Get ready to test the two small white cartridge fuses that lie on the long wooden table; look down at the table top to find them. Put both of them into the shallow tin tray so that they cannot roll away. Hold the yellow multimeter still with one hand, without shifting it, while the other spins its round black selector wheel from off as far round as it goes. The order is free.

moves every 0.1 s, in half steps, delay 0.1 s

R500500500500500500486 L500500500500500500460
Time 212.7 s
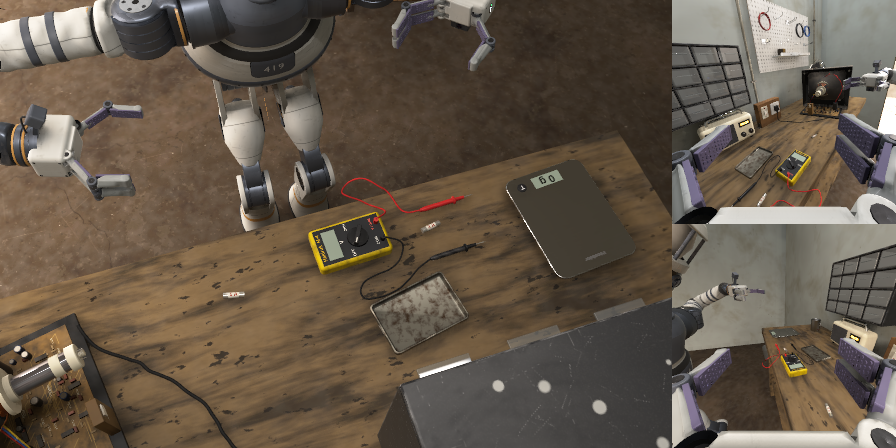C564 R426703385600507503503499400120e343718443 L539692422449507414415510551120e581713533

R509504498499498502500 L504506495498506493460
R520512495498498506500 L507514483496516484460
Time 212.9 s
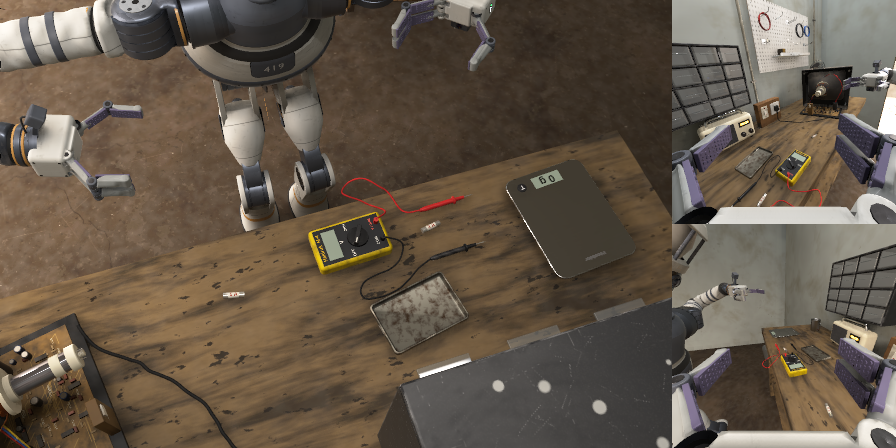C564 R426704385600507503503499400120e343718443 L539692422448508415415512552120e582713532

R534522491499496510500 L510526472492528475500
R544530490498496514500 L511536461488538468460
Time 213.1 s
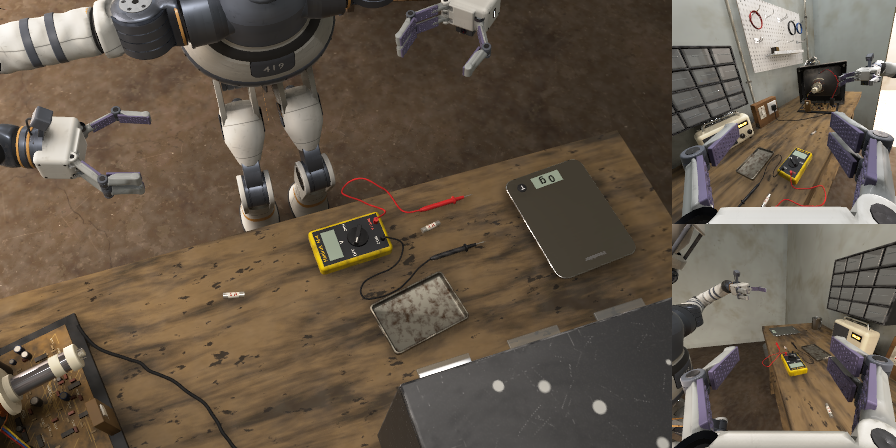C564 R430706384599510504504499400106e344718441 L540695419442510420422520559082e585715527

R551532487498494516500 L508542458488542461460
R553534488497494518500 L506544456487544459460
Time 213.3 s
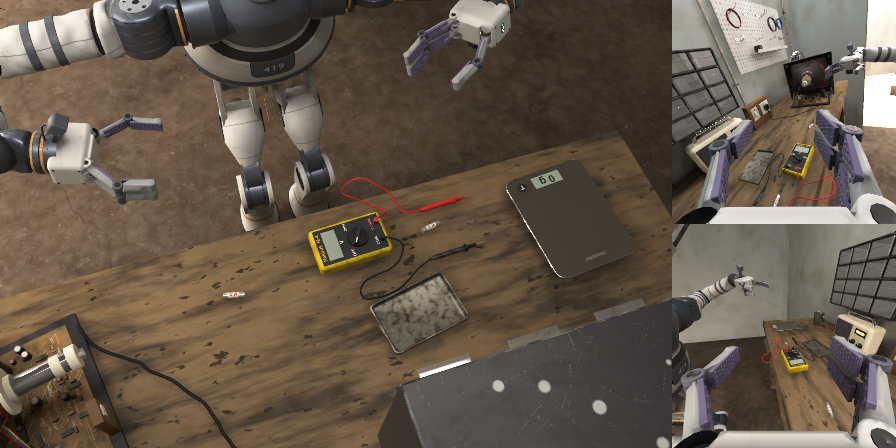C564 R435709383599516506507498400106e346717436 L541699415432515429435532569060e588716518

R551534487497494518500 L504544455487544459468
R551534487497496518500 L500544456487542459500
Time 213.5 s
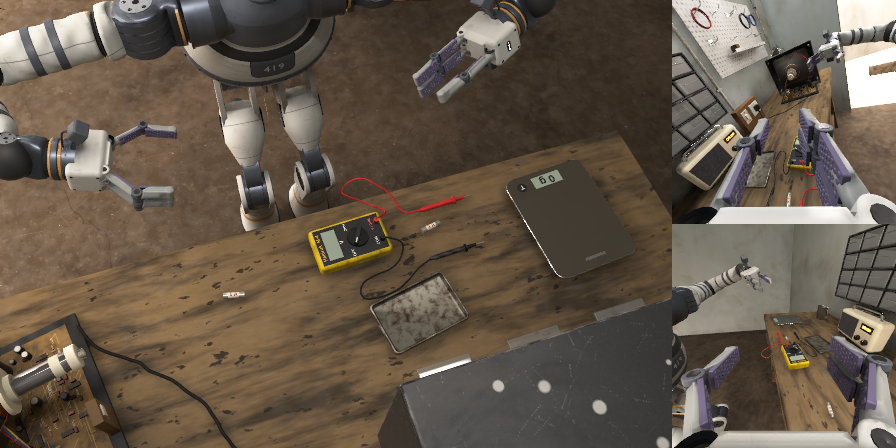C564 R440712382597522509509498400106e348717431 L541703411424522439452544576028e591716508

R551534487498496516500 L493544457489542459500
R551534487496494515500 L489544457489542459500
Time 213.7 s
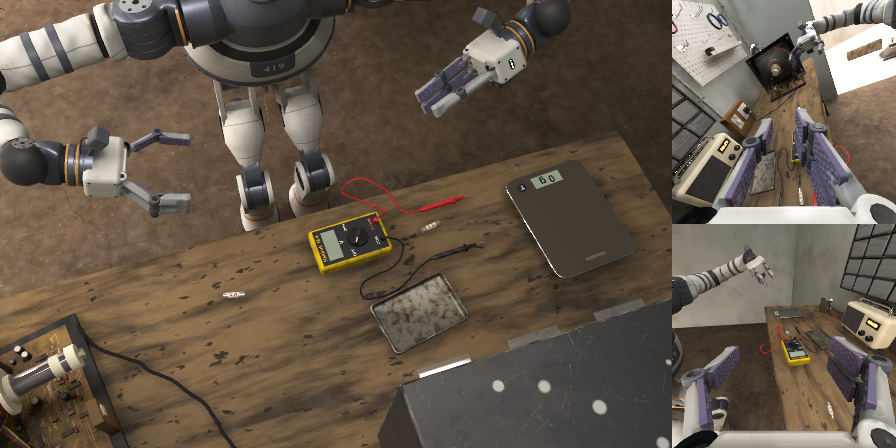C564 R445716381596527510511497401106e350716427 L541707407419530450471552580028e592715498

R549536487495494517500 L485544456487542459500
R549536487497494518500 L482544460487542459500
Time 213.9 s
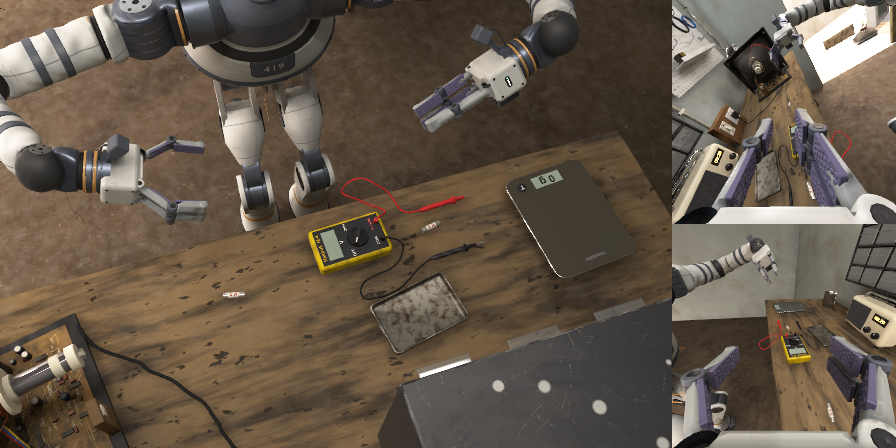C564 R451719379594533512514497401106e353715422 L540712402417540461491559580028e592715487

R549536489497496518500 L478544461487544459500
R549534487498496516500 L473544463487542459500e474490401
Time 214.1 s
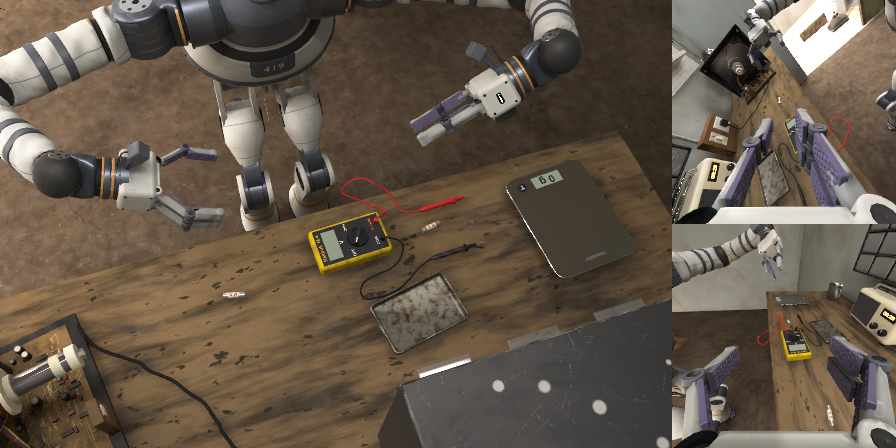C564 R456723378591539514516497401106e356715417 L538716399418550472511562578028e590714477

R551534487496496515500 L470542465487542457500
R551536489498494516500 L468542466487542457500
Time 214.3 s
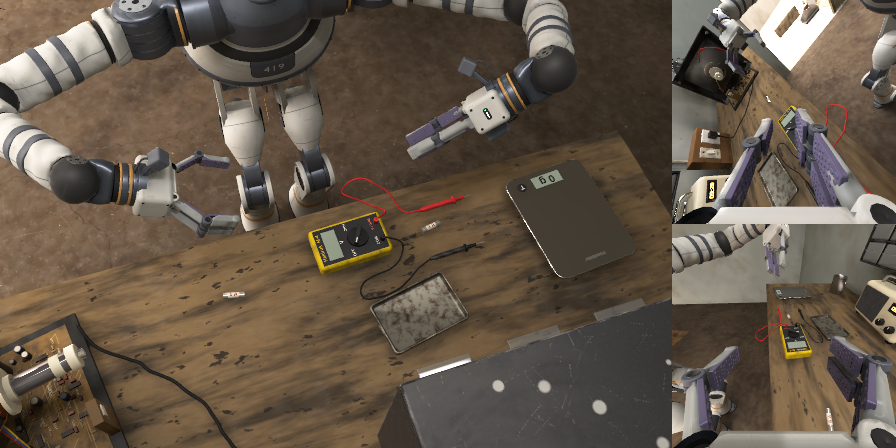C564 R461727377589544515518497402106e360714412 L535721395422560482532562571028e587713467

R549536489497494518500 L466538467487542459500
R549538489497494518500 L463540469485544458500
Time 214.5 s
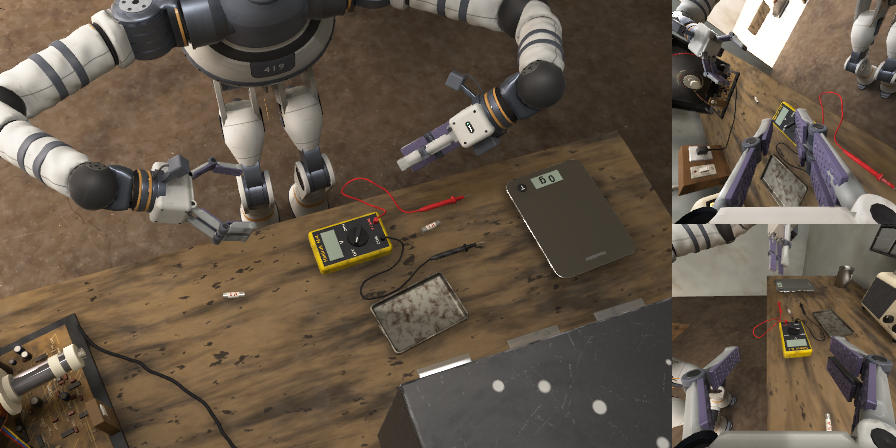C564 R466730376585549517521497402106e365713408 L531725392429570491551560562028e583710459

R547538486496496515500 L463538469485544458500
R547538488496496515500e550498462 L461540470485542458500
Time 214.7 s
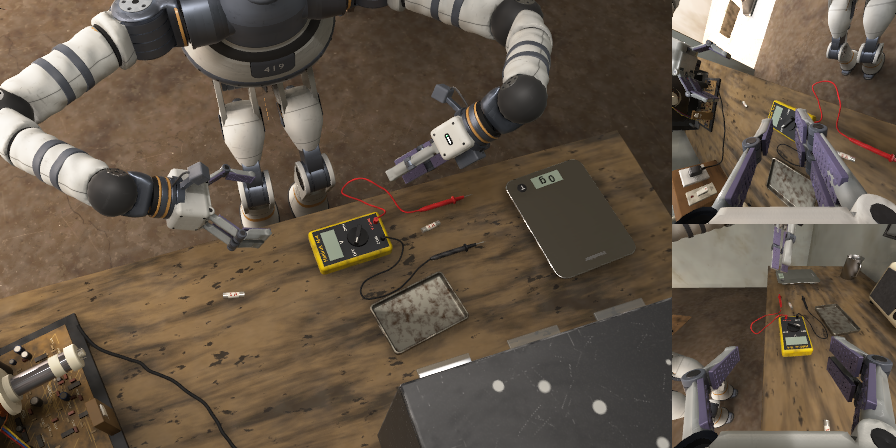C564 R471734374582554518523498403106e370712404 L528729389439579498567554550028e578708451

R547538488495496517500 L460538472485542458500
R547540488497494518500 L460538474485542458500e442484442
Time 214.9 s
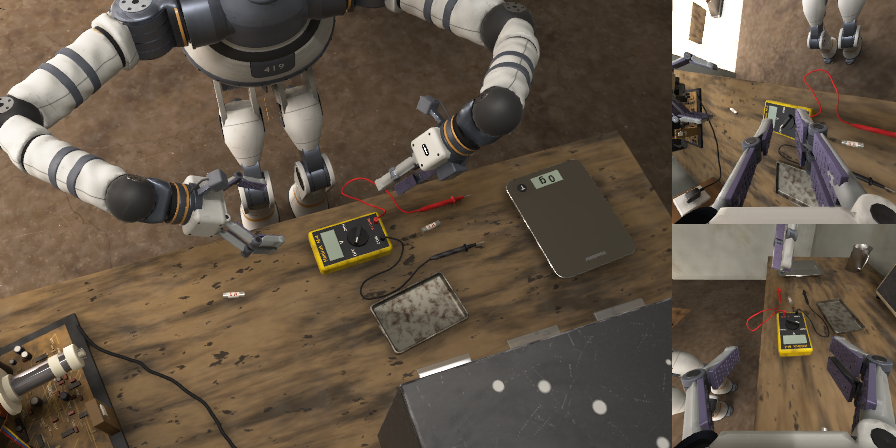C564 R475738373578559519526498403106e375712400 L524733386450587502581546537028e572706445

R547540488495494517500 L461538475485544458500
R545542488496496515500 L462540473485544458500
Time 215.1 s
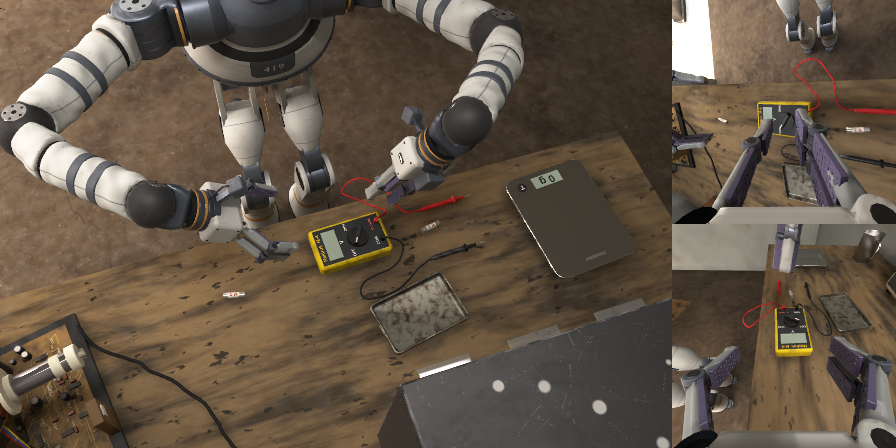C564 R480742372574564521528498404106e381711397 L520736384463593505591535521028e566704440

R544544490496496515500 L464542473485544458500
R543544489498496516500 L466544474485542458500
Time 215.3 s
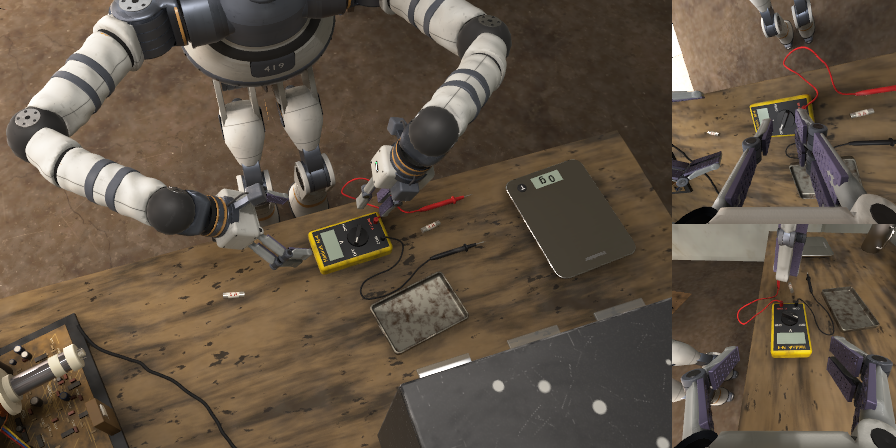C564 R485746371570568521530499405106e387710394 L516741381478597505597522505028e560702435

R536542489496496515500 L474542476487538463500
R527536491496496513500e542506485 L483534481489532472500e460502478
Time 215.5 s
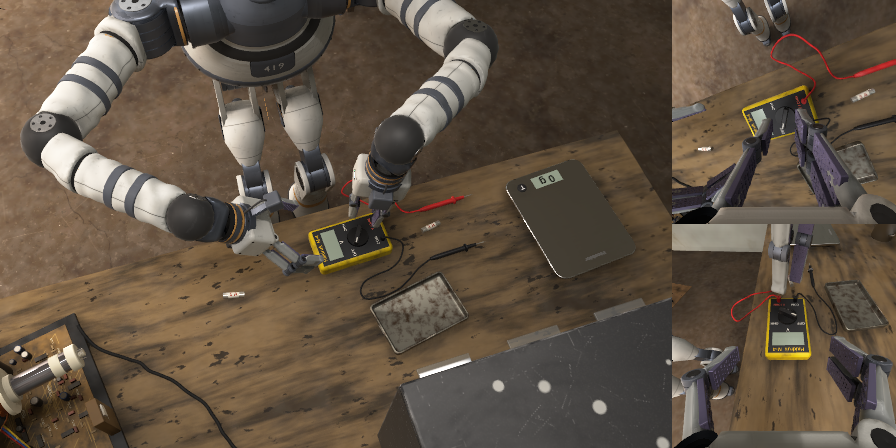C564 R489751370566572522532500405106e393710392 L514745379492600503599509491028e554702432

R516522494 L489522487491520481500e477506485
R507510498
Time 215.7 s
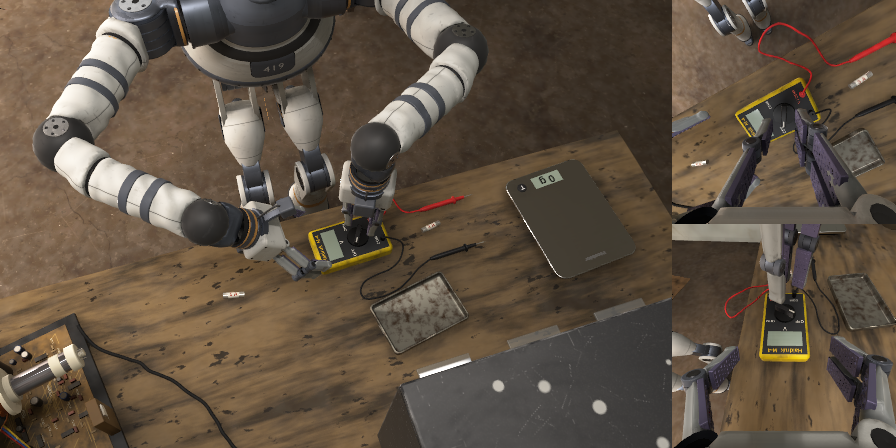C564 R491754370563574523533500406106e396711391 L513748377499600501598501482028e551702430

hold
hold
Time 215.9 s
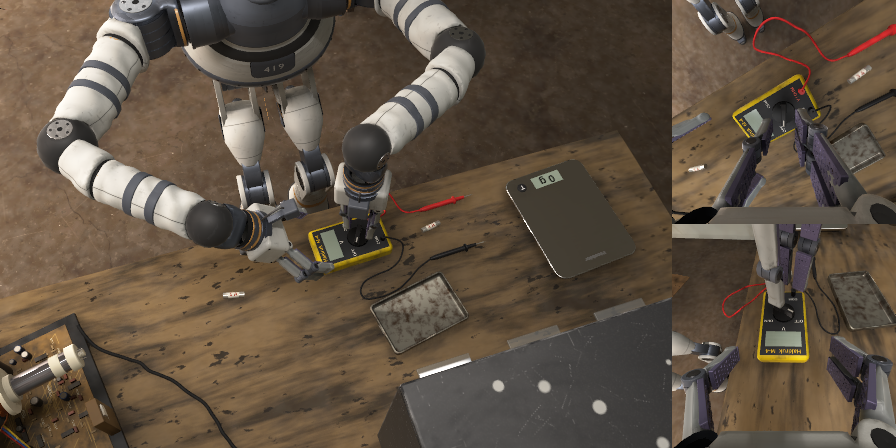C564 R491754370563574522533500406106e396711391 L512748377500600500598500482028e551702430

L500502500500500500500
R502506501 L500506500
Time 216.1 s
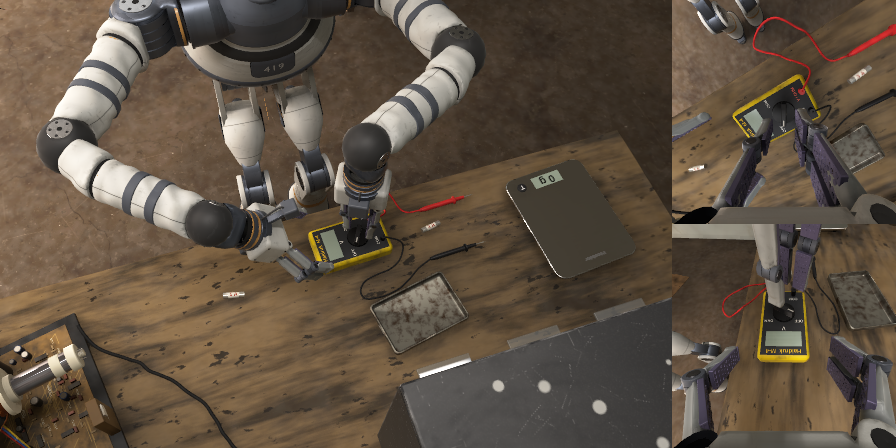C564 R491754370563574522533500406106e396711391 L512748377500600500598500482028e551702430

R507522504 L498522501500502500500
R514540508 L498538501
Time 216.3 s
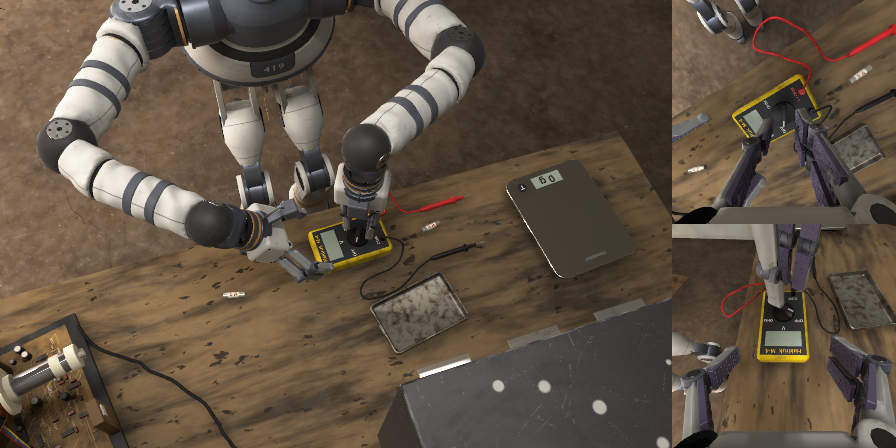C564 R491755370563574522533500406106e396712391 L512749377501600500598499481028e551703430

R516546509500502500500 L498542501
R514540508 L498536501
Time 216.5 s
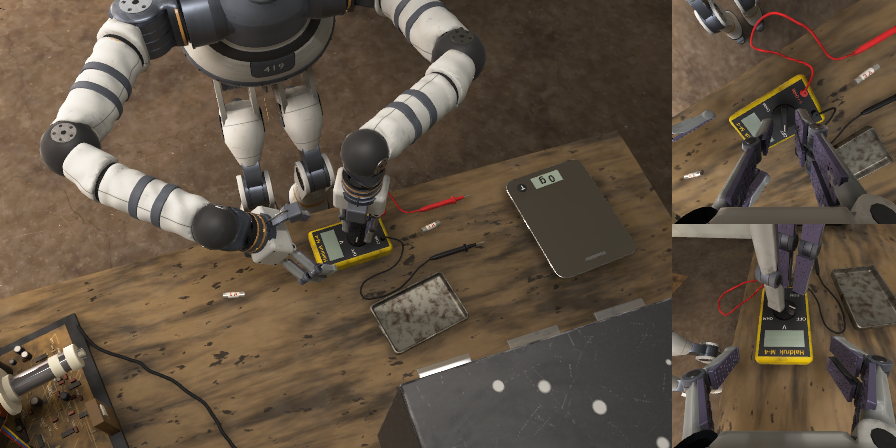C564 R493760371563574522533500405106e397714390 L512754377501600500598499481028e552705430

R511530505 L498526499
R507520504 L500520500
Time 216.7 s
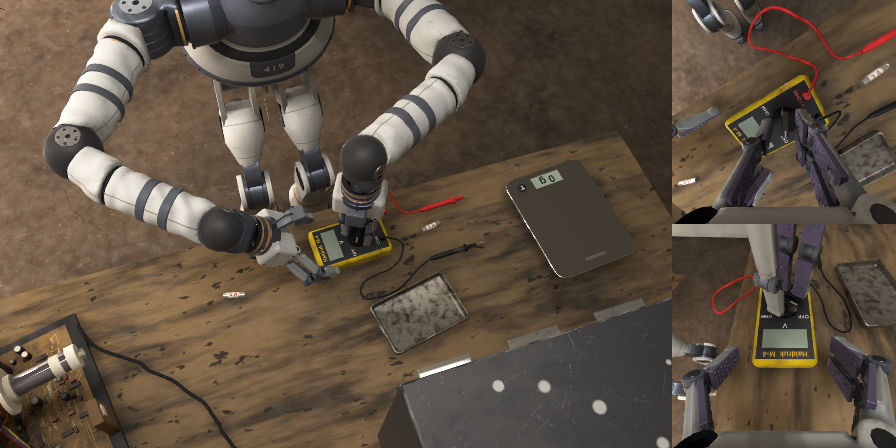C564 R494763371563574522532500405106e398715390 L512757377501600500598500481028e552706430

R504510501
R502504501
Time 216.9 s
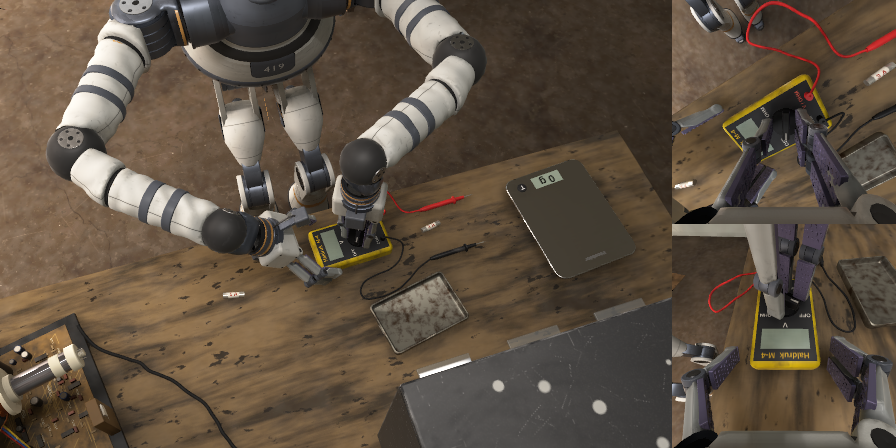C564 R495765372564574522532500405106e398715390 L512758377500600500598500481028e553707430

L500500500
R500500500500500500471 L500500500500500500472
hold
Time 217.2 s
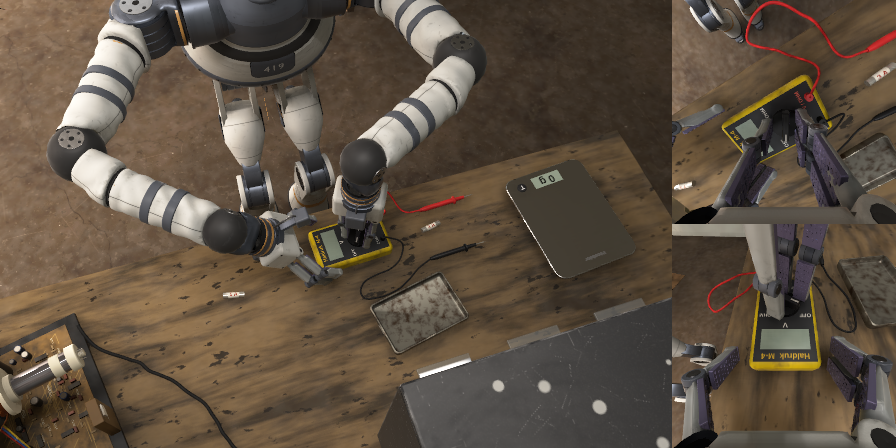C564 R495765372564574522532500405106e399715390 L512758377500600500598500481028e553707430

hold
hold
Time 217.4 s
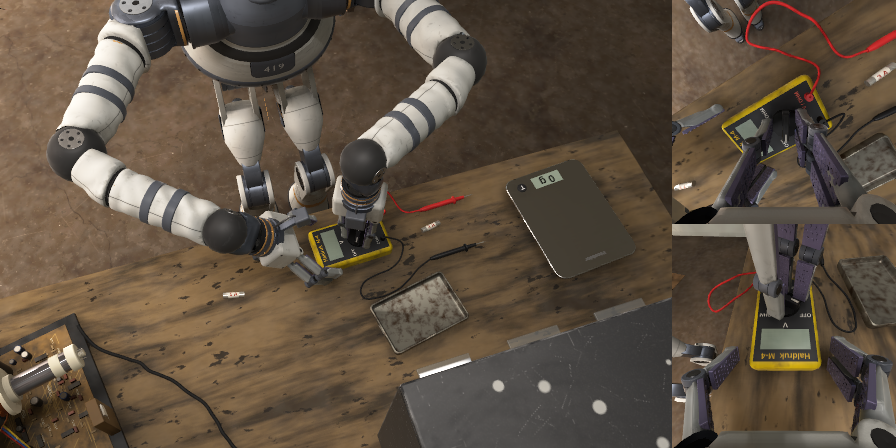C564 R495765372564574522532500405096e399715390 L512758377500600500598500481028e553707430

hold
hold
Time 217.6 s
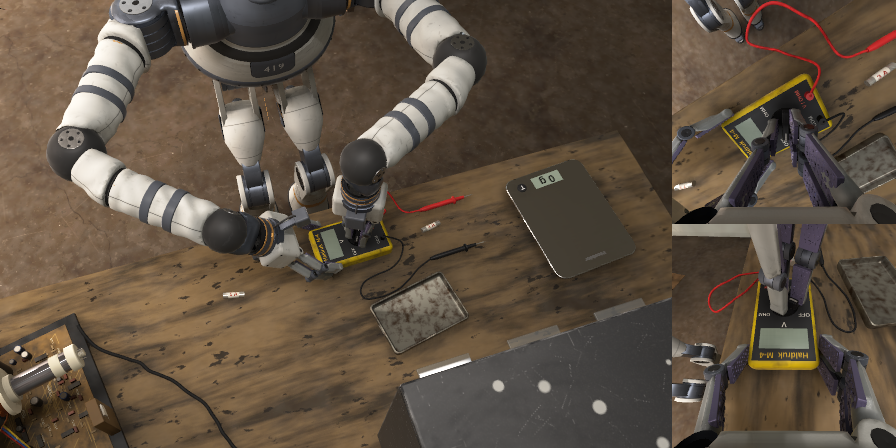C564 R495765372563574522532500405084e398715390 L512758377501600500598499481009e553707430

hold
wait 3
L498500499499532502500
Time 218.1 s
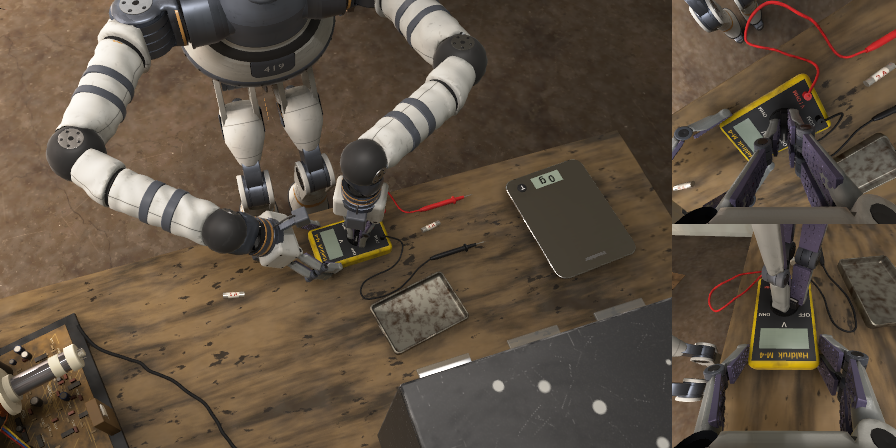C564 R495765372563574522532500405084e398715390 L512758377501600500598499481009e553707430

L498500499499566502500e501508498
L498500499500594500500
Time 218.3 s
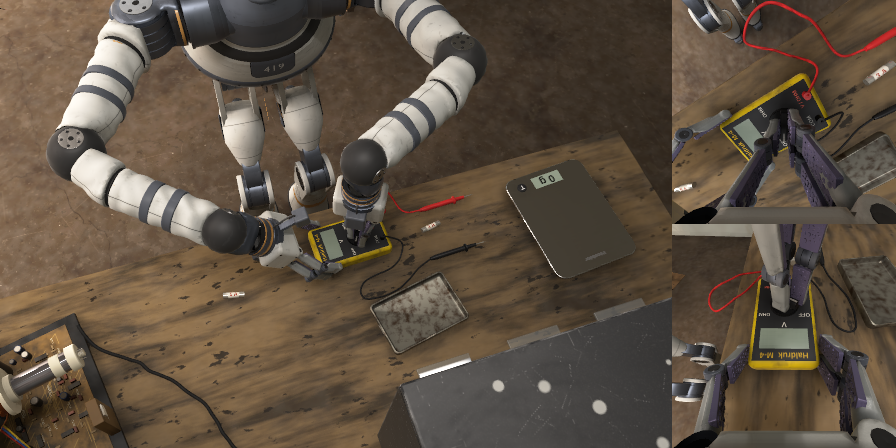C564 R495765372563574522532500405084e398715390 L512758377500600500595499468009e553707430

L498500499500608500500e502510501
L498500499500614500500
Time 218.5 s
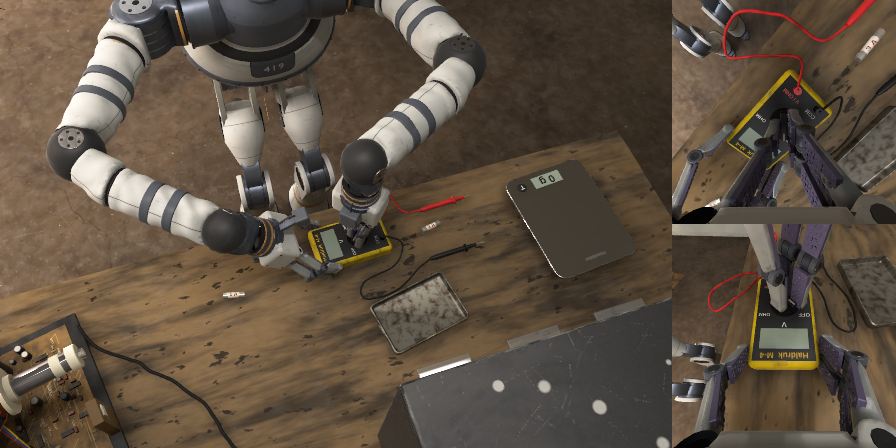C564 R495765372564574521532500405084e398715390 L512758377501600500578499438009e553708430

L498500499500616500500e499508498
L500500500500618500500
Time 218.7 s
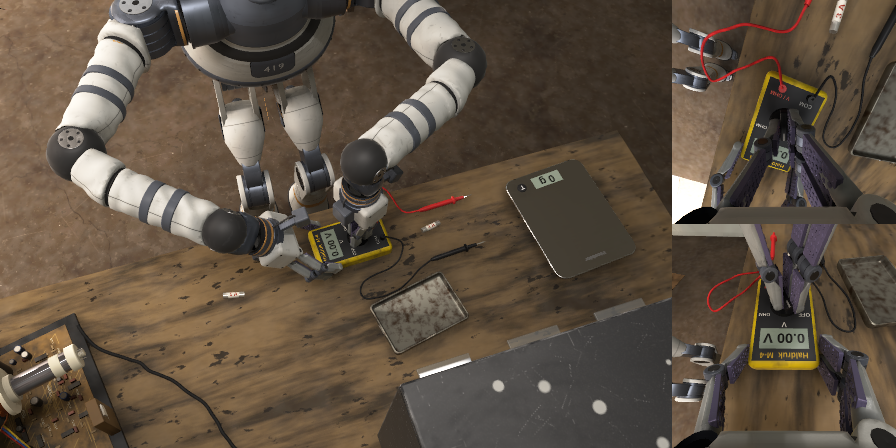C564 R495765371564574521532500405084e398715390 L512758377500600500548500412009e553708430

L500500500500616500500e499506498
L500500500500616500500
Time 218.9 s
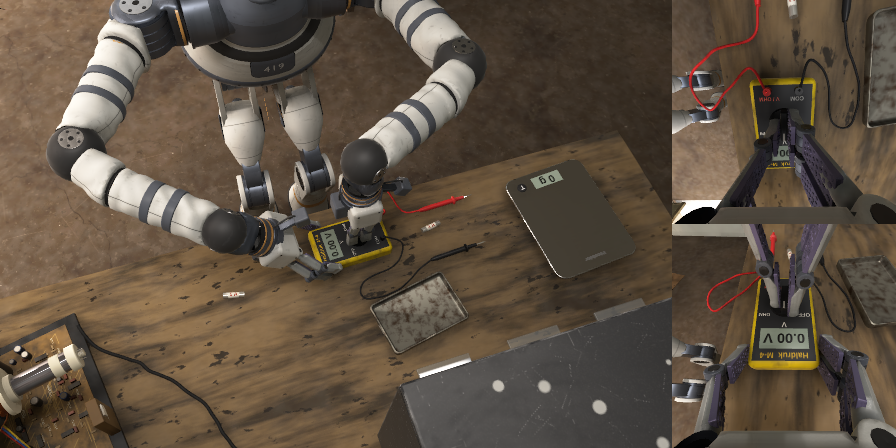C564 R495765371564574521532500405084e398715390 L512758377500600500509500400009e553709430

L498500499500612500500e497506497
L498500499500600500500
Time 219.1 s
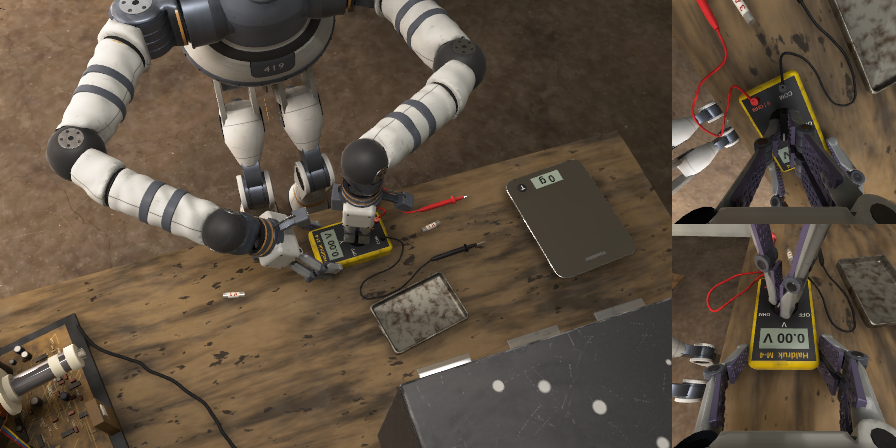C564 R495765371564574521532500405084e398715390 L512758377500600500470500404008e553709430

L498500499500580500500
L499500498500546500500
